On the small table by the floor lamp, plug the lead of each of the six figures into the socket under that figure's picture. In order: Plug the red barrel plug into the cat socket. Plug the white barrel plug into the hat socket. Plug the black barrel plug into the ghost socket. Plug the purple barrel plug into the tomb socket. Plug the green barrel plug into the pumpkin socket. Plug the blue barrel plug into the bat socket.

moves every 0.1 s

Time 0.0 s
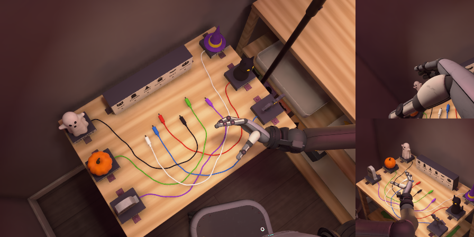C573 R539700299416487448449486585081t513490603i518589604m503590605r489590602e646669291

R499500499
Rm500499500
Ri498500500m500484499r500491501
Ri496500500m500463488r500464495
Ri496500500m501453468r502446473
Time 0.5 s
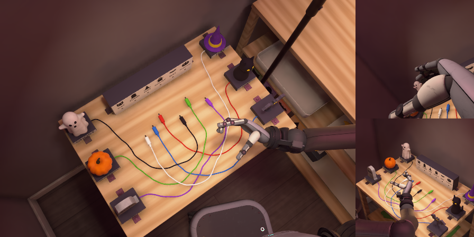C573 R539700299416487448449486585073t513490603i515589604m503563600r489566601e646670291

Ri497500500m502464463r502456456
Rm501483473r502480460
Rm501496488r501497478
Rm500498494
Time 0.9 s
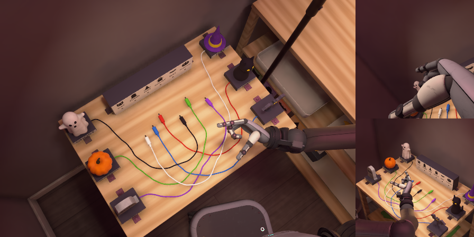C573 R539700299416487448449486585061t513490603i513589604m505537566r492534557e646670291

Rm500500496r500500497
Rm500500497 B501501504
B503502515
B506505531
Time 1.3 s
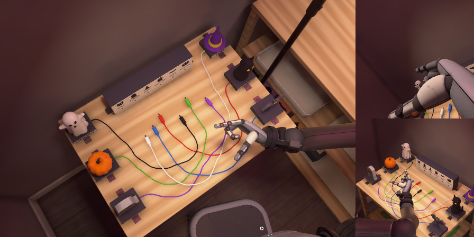C573 R536700298417487445447486584061t513489603i513589604m505537563r491534555e644670292

B509507546
B512509557
B513511565
B514512571
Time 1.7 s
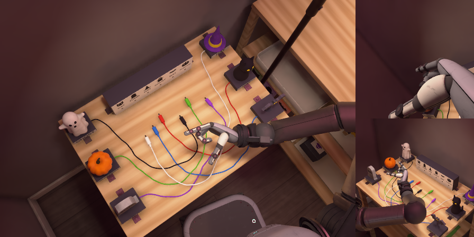C573 R515700294428487432433486573061t513489603i513589604m505537563r491534555e625670306

B514512573
R499499499 B514511571
B513511565
B511509556
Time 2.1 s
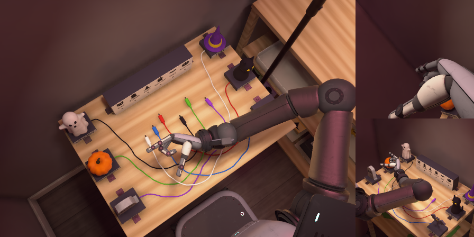C573 R493700284443487419420486558061t513489603i513589604m505537563r491534555e598669318

B509507544
B506505531
B503503515
hold
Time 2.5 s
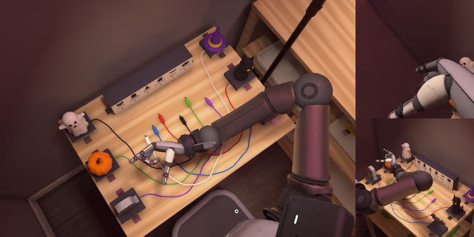C573 R484700279450487414415486552061t513489603i513589604m505537563r491534555e584669322

hold
hold
hold
hold
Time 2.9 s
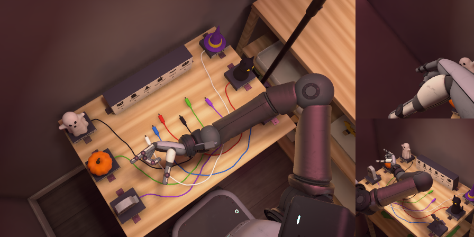C573 R485700279450487415416486552061t513489603i513589604m505537563r491534555e584669321

hold
hold
Re507511503
Re516526507
Re520538508
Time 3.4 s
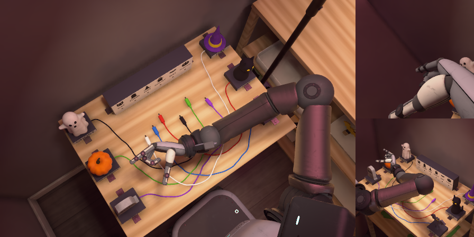C573 R485700279450487415415486552061t513489603i513589604m505537563r491534555e586673322

Re522542507
Re518540504
Re517539502
hold
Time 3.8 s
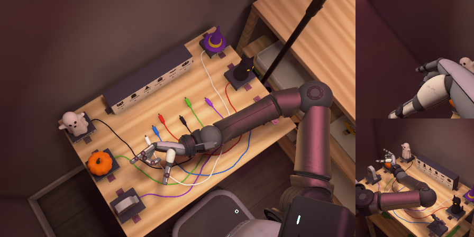C573 R485700279450487415416486552061t513489603i513589604m505537563r491534555e593687324

hold
hold
hold
hold
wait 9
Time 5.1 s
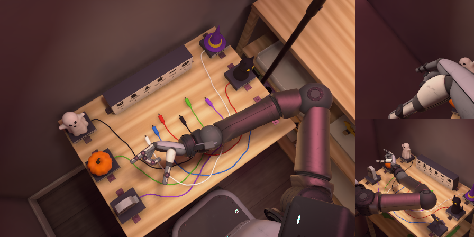C573 R485700279450487415416486552061t513489603i513589604m505537563r491534555e594690324

R491502502500505497500t500502500i500499500
R482504505500510493500t500510501i500491501
R475506507501514490500t500513501i500487501e491522501
R472508508501516488500t500515501i500485501e490530501
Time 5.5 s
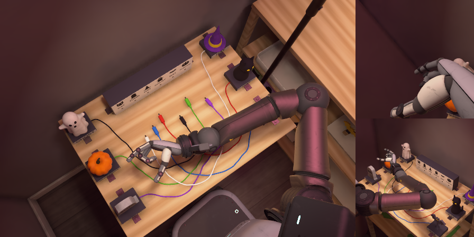C573 R480701281441491420420491560048t513498604i513580605m505537563r491534555e592692325

R473510510501518487500t500513500i500487500e487526501
R475511511501518486500t500512500i500487500e483518501
R477513512501519485500t500512500i500488500
R479514512501519485500t500511500i500488500e477499501
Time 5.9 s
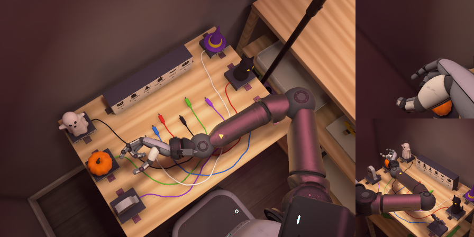C573 R471705285425502434434502575025t513513605i513564605m505537563r491534555e586699325

R482514513501519486500t500508500i500495500e476492501
R484515513500519485500t500507500i500495500e476492500
R487514513500519483500t500503500e477493499
R489514513500519482500t500501500i500499500e477495498
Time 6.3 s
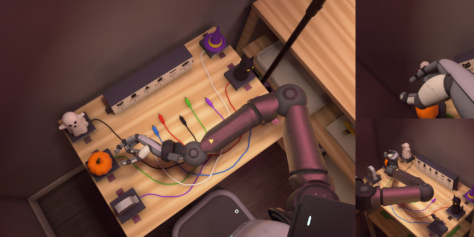C573 R464711291413511452453508588013t513522605i513557605m505537563r491534555e578693325

R491513512500520480500t501511497i501488497m500500499r500500499e478497497
R493513512499520478500t500502500i500499500m500500499r500500501e479500496
R496513511498520477500t501511497i501490497m500500499r500500499e481503494
R498512510497520475500t499496501i499505501m500500501r500500501e483506493
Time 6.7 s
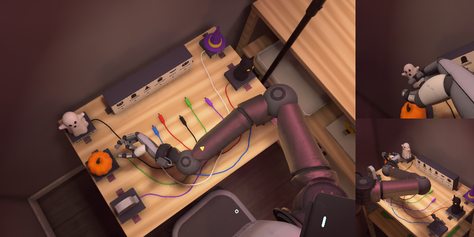C573 R462718296406520472474510596004t513527604i514551604m505537562r491534555e570689323

R500512509497520473500i499504501m500500501e484508492
R501512508496521472500
R504514509496523469500e485518489
R506514507494524466500
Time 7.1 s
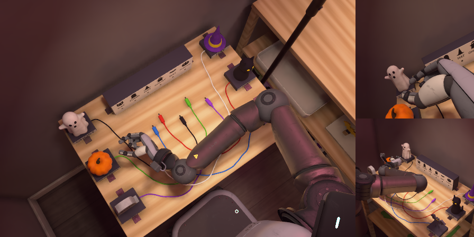C573 R463724300404527492494511599009t512524604i513555605m505537563r491534556e565690319

R508513506493524465500e488523486
R510513505491525462500
R511511504490525461500e495568452
R512510501489526458500e485547465
